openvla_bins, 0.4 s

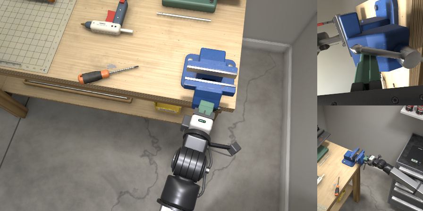R 132 3 734, 33 -74 59, -4 61 79, 0. Camera 790, -3 -37 -93

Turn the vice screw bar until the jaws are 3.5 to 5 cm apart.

161 145 148 129 127 127 0
